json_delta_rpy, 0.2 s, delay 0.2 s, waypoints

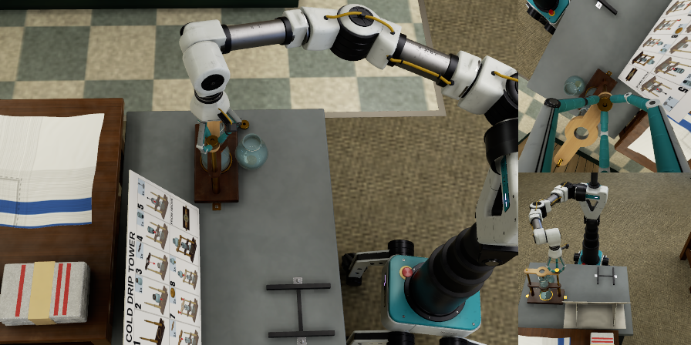R 709 -117 313, 0 0 -100, 97 23 0, 23, tips 0 -17 198, 16 9 199, -16 9 199. Camera 561 590 1614, 2 -44 -90, -99 -10 3

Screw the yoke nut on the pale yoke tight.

{"arm": {"position": {"x": 0.6, "y": 0.9, "z": 1.2}, "rotation": {"roll": 0.0, "pitch": 0.1, "yaw": -18.7}, "grip": 0.05, "thumb": {"thumb_x": 0.0, "thumb_y": 17.6, "thumb_z": -6.4}, "index": {"index_x": -25.9, "index_y": -15.9, "index_z": -11.6}, "middle": {"middle_x": 25.9, "middle_y": -13.8, "middle_z": -10.9}}}
